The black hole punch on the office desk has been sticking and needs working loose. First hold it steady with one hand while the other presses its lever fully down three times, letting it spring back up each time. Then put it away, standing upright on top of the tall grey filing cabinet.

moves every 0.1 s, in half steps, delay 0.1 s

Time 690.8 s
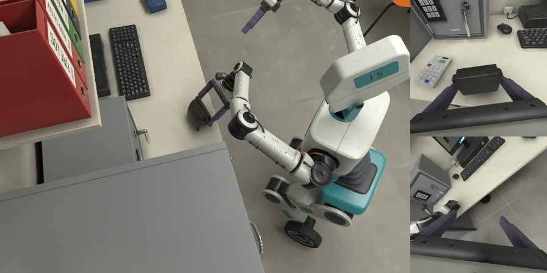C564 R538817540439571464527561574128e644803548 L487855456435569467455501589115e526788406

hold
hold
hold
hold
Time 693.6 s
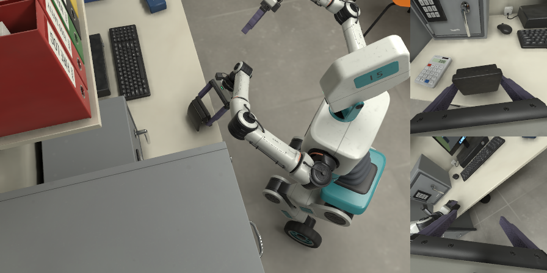C564 R538817540439571464527561574128e644803548 L487855456435569467455501589115e526788406

hold
hold
hold
hold
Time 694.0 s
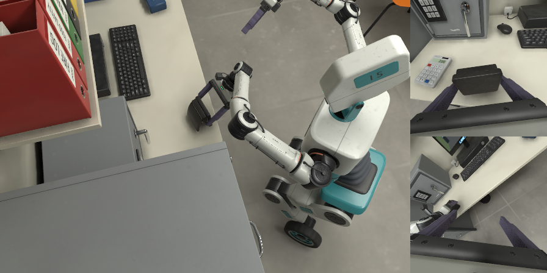C564 R538817540439571464527561574128e644803548 L487855456435569467455501589115e526788406

hold
hold
hold
hold
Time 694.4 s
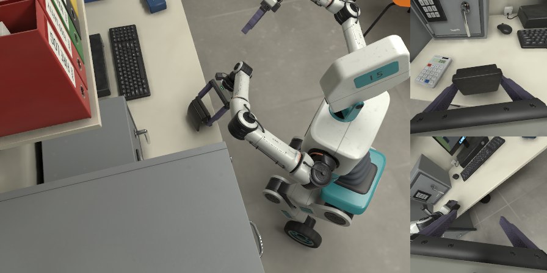C564 R538817540439571464527561574128e644803548 L487855456435569467455501589115e526788406

hold
hold
L501500498
L500502500
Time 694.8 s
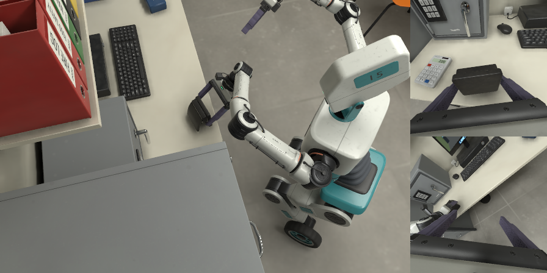C564 R538817540439571464527561574128e644803548 L487855456435569467455501589115e526788406

L500502500
hold
hold
L500502500500500500500
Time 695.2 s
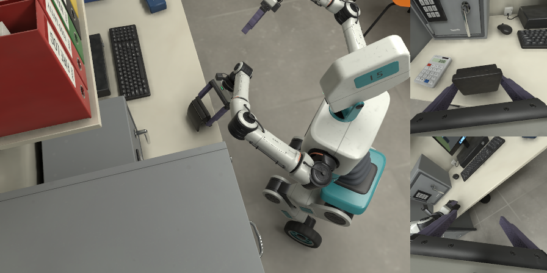C564 R538817540439571464527561574128e644803548 L487855456435568467455500589115e526788406

hold
hold
hold
hold
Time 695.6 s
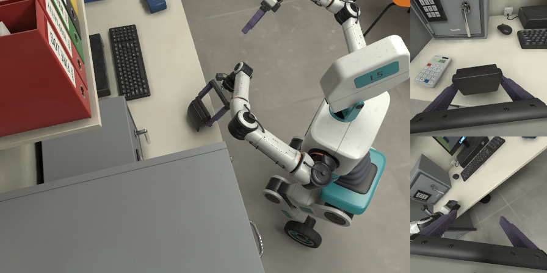C564 R538817540439571464527561574128e644803548 L487855456435568467455500589115e526788406

hold
hold
hold
hold
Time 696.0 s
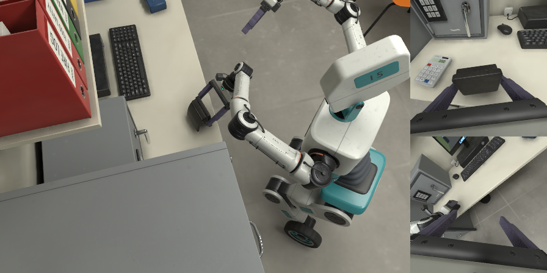C564 R538817540439571464527561574128e644803548 L487855456435568467454500589115e526788406

hold
hold
hold
hold
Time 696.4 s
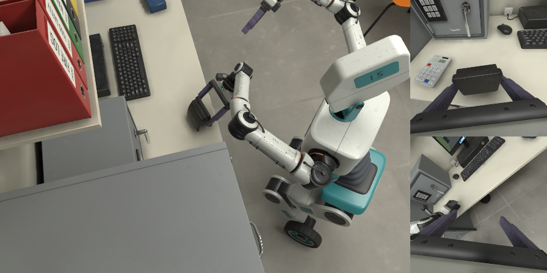C564 R538817540439571464527561574128e644803548 L487855456435568467454500589115e526788406

hold
hold
hold
hold
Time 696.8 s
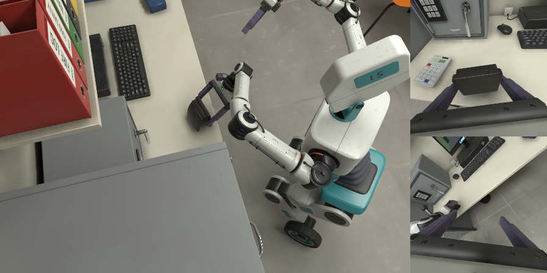C564 R538817540439571464527561574128e644803548 L487855456435568467454500589115e526788406

hold
L500502500501500498513
hold
hold
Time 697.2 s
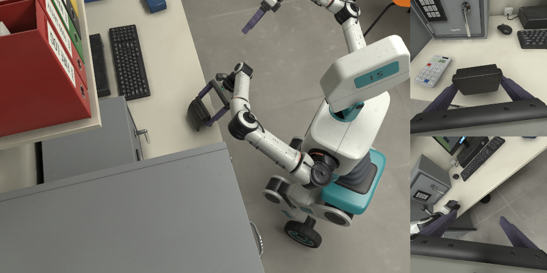C564 R538817540439571464527561574128e644803548 L487855456435568467454499589115e526788406

L500502500498500499500
hold
hold
L500500500502500496500
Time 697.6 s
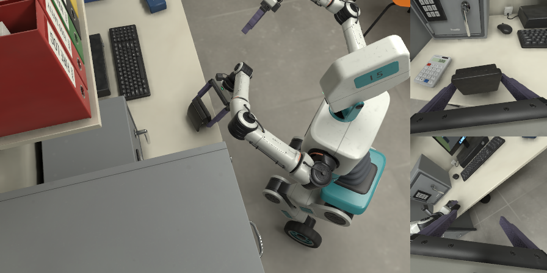C564 R538817540439571464527561574128e644803548 L487856456435568467455500589128e526788407

L500500500506500487500
L500502500512500479500
L500504500516500472500
L500506500516500466500
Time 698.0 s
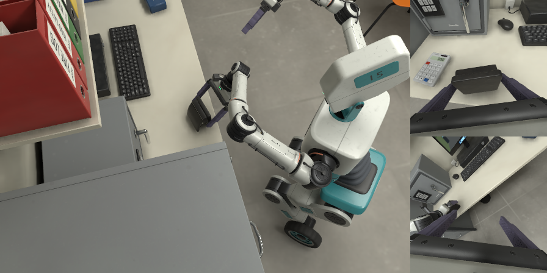C564 R538817540439571464527561574128e644803548 L487856456441575470454500589128e524788403

L502506501517500464500
L502506501518500467500
L502506501518500467500
L502506501518500467500
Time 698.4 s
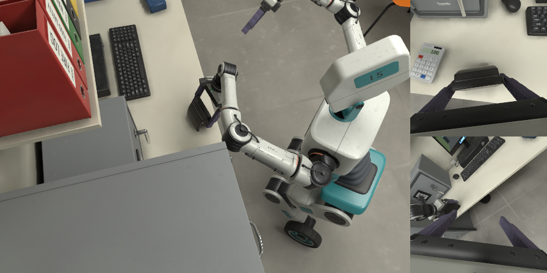C564 R538817540439571464527561574128e644803548 L487857456463591481454500589128e519789395

L504504502518500467500
L504504502516500466500
L504502502516500466500
L504502502518500467500
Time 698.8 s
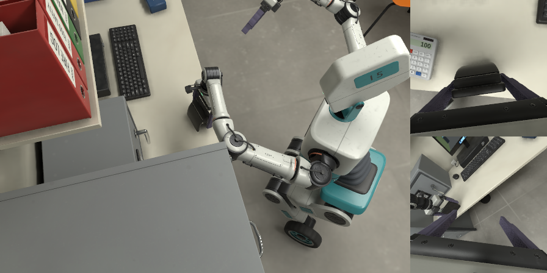C564 R538817540439571464527561574128e644803548 L488858457487599493455500589128e516793389

L502500501518500467500
L504500502516500466500
L504500502516500466500
L504500502517500468500
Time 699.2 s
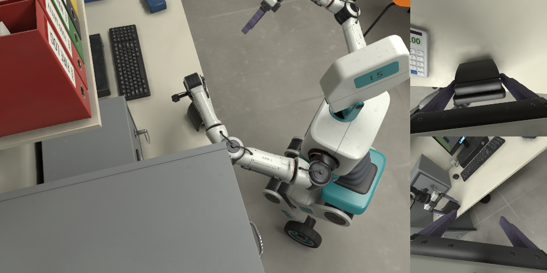C564 R538817540439571464527561574128e644803548 L489858457513599506455500589128e515799386

L502498501516500470500
L502498501515500474500
L504498502510500478500
L502498501507500486500
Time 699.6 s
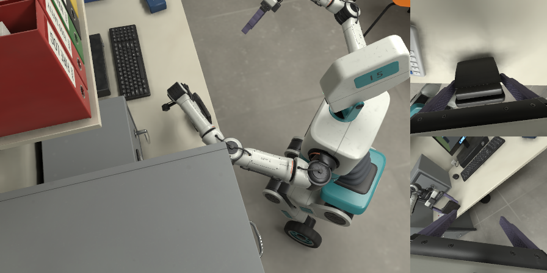C564 R538817540439571464527561574128e644803548 L489857457535592518455500589128e514804388

hold
hold
hold
hold
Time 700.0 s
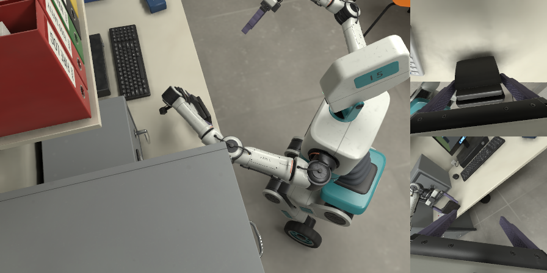C564 R538817540439571464527561574128e644803548 L490857457541589521455500589128e515805391

hold
hold
hold
hold
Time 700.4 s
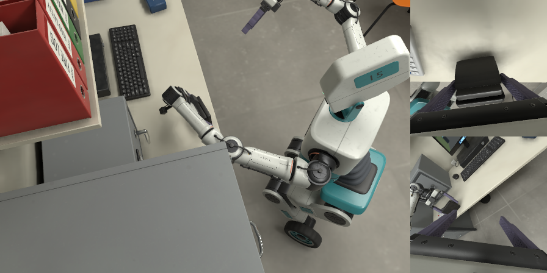C564 R538817540439571464527561574128e644803548 L489857457541589521455500589128e515805390

hold
hold
hold
hold
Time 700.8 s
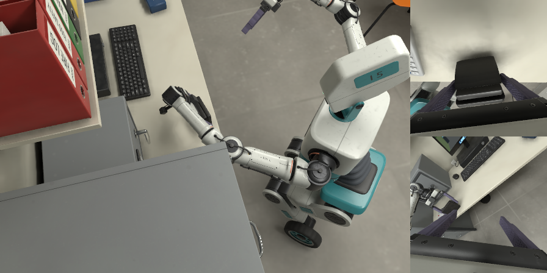C564 R538817540439571464527561574128e644803548 L489857457541589521455500589128e515805390

hold
hold
hold
hold
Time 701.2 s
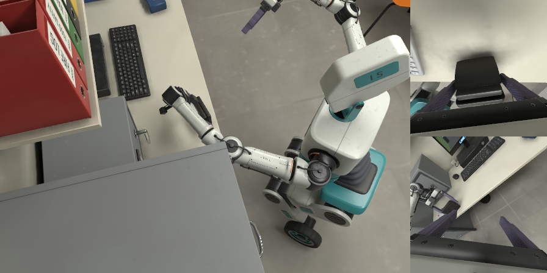C564 R538817540439571464527561574128e644803548 L489857457541589521455500589128e515805390

hold
hold
hold
hold
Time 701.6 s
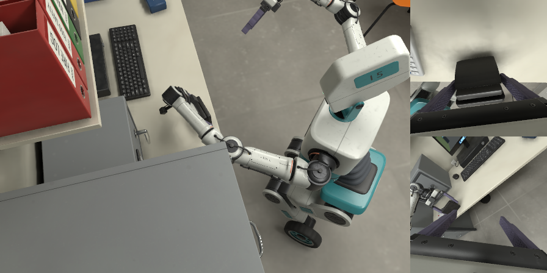C564 R538817540439571464527561574128e644803548 L489857457541589521455500589128e515805390

hold
L500500500500500500460
L500500500500500500460
L500500500500500500460
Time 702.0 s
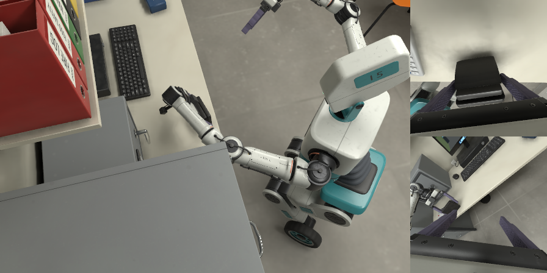C564 R538817540439571464527561574128e644803548 L489857457541589521455500589128e515805390

hold
hold
L500500500500500500460
L500496500500500500490
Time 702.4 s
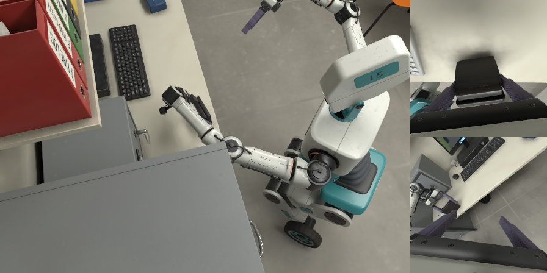C564 R538817540439571464527561574128e644803548 L489857457541589521455500589114e515805391

L499474502500500500490
L496450503499500502490
L492450503495502515500
L486466502489502528500
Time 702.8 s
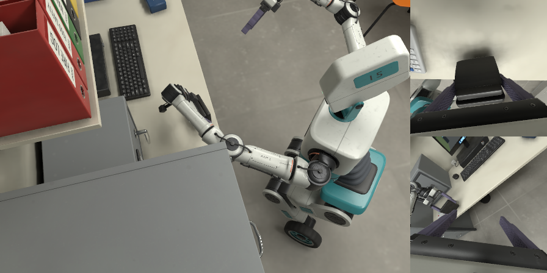C564 R538817540439571464527561574128e644803548 L489852457541589521455500589114e516802392

L481472502486502533500
L480470504487504536500
L480472506487506536500
L477474507488504534500
